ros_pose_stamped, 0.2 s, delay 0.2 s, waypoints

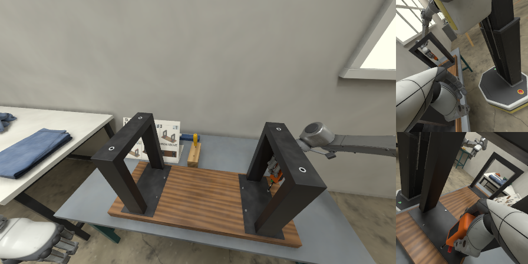R 507 -407 883, -7 -1 -100, -11 99 -1, 36, tips 14 25 134, 25 75 136, 7 79 136, -11 65 130. L 228 362 950, 0 0 -100, -6 100 0, 22, tips 15 -32 134, 26 -70 135, 7 -69 135, -11 -44 71. Base. Head -2 37. Camera 139 -2 1421, 79 -3 -61, -4 -100 0
right_pose: {position: {x: 0.5069, y: -0.4067, z: 0.8828}, orientation: {x: 0.057, y: -0.998, z: 0.006, w: 0.034}}
right_gripper: {position: 0.0360}
right_thumb: {thumb_x: 0.0144, thumb_y: 0.0247, thumb_z: 0.1336}
right_index: {index_x: 0.0255, index_y: 0.0750, index_z: 0.1356}
right_middle: {middle_x: 0.0070, middle_y: 0.0788, middle_z: 0.1363}
right_ring: {ring_x: -0.0114, ring_y: 0.0653, ring_z: 0.1296}
left_pose: {position: {x: 0.2282, y: 0.3617, z: 0.9501}, orientation: {x: 0.030, y: -1.000, z: -0.001, w: 0.001}}
left_gripper: {position: 0.0217}
left_thumb: {thumb_x: 0.0154, thumb_y: -0.0316, thumb_z: 0.1341}
left_index: {index_x: 0.0258, index_y: -0.0696, index_z: 0.1353}
left_middle: {middle_x: 0.0072, middle_y: -0.0692, middle_z: 0.1354}
left_ring: {ring_x: -0.0108, ring_y: -0.0435, ring_z: 0.0712}
base: {forward: 0.0000, left: 0.0000, turn_left: 0.000}
head: {pan: -0.036, tilt: 0.652}

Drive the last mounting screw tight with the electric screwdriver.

right_pose: {position: {x: 0.5057, y: -0.4075, z: 0.8770}, orientation: {x: 0.057, y: -0.998, z: 0.006, w: 0.035}}
right_gripper: {position: 0.0215}
right_thumb: {thumb_x: 0.0163, thumb_y: 0.0647, thumb_z: 0.1178}
right_index: {index_x: 0.0226, index_y: 0.0508, index_z: 0.1272}
right_middle: {middle_x: 0.0061, middle_y: 0.0634, middle_z: 0.1314}
right_ring: {ring_x: -0.0113, ring_y: 0.0642, ring_z: 0.1292}
left_pose: {position: {x: 0.2285, y: 0.3619, z: 0.9500}, orientation: {x: 0.030, y: -1.000, z: -0.001, w: 0.001}}
left_gripper: {position: 0.0228}
left_thumb: {thumb_x: 0.0154, thumb_y: -0.0316, thumb_z: 0.1339}
left_index: {index_x: 0.0259, index_y: -0.0697, index_z: 0.1351}
left_ring: {ring_x: -0.0108, ring_y: -0.0435, ring_z: 0.0705}
base: {forward: -0.0001, left: -0.0006, turn_left: 0.000}
